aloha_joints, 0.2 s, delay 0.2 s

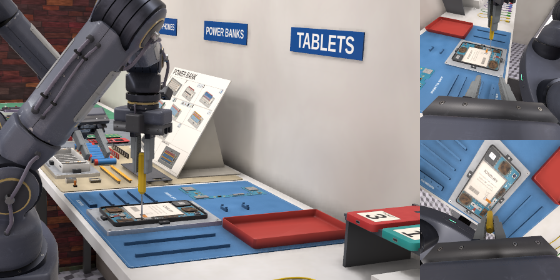R joints -1 32 50 106 -39 74 -157, 359 -21 982, 1 0 -100, 70 -72 1, 15. L joints 9 2 -18 128 36 62 51, 316 186 972, 15 -76 -63, -98 -19 0, 40. Torso joints 471. Base. Camera -86 -1355 1301, 40 90 -18, 92 -40 4
[0.158, 0.028, -0.320, 2.237, 0.629, 1.084, 0.891, 0.36, -0.009, 0.559, 0.870, 1.848, -0.683, 1.290, -2.737, 0.14, 0.471, 0.000, 0.000, 0.000]

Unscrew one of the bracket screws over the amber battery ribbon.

[0.158, 0.027, -0.320, 2.237, 0.628, 1.084, 0.891, 0.36, -0.084, 0.509, 0.765, 1.842, -0.619, 1.264, -2.303, 0.00, 0.471, 0.000, 0.000, 0.000]
